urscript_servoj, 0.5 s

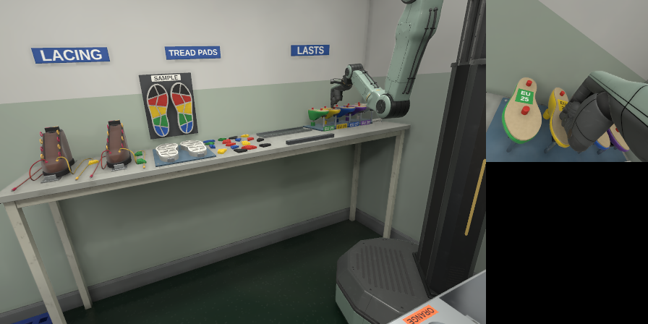R joints 62 7 116 -2 -70 9, 369 -501 951, 19 -21 -96, 33 -91 27, 0, tips 27 52 97, 23 56 148, 8 52 90, -13 48 80. Torso joints 671. Base. Camera 292 1085 1111, 38 -87 -31, -92 -38 -7
servoj([1.0753, 0.1199, 2.0164, -0.0378, -1.2176, 0.1631])
rq_move(255)
set_thumb([0.027, 0.052, 0.097])
set_index([0.023, 0.056, 0.148])
set_middle([0.008, 0.052, 0.090])
set_ring([-0.013, 0.048, 0.080])
set_torso([0.671])
set_base([0.000, 0.000, 0.0000])

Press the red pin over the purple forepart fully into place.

servoj([1.1207, 0.1609, 2.0393, -0.0313, -1.2806, 0.1547])
set_thumb([0.028, 0.053, 0.096])
set_index([0.023, 0.057, 0.149])
set_base([0.000, 0.000, 0.0001])
